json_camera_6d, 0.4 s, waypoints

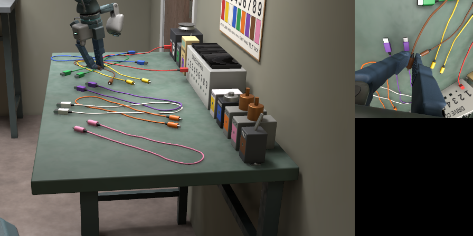R -255 -170 1648, 9 89 45, 75 -36 55, 11. Base. Camera 520, 4 -93 -36
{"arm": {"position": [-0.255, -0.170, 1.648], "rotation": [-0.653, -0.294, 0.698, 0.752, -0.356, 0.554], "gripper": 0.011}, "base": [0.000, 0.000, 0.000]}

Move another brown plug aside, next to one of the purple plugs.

{"arm": {"position": [-0.328, -0.137, 1.576], "rotation": [-0.506, -0.325, 0.799, 0.862, -0.231, 0.452], "gripper": 0.000}, "base": [0.000, 0.000, 0.000]}
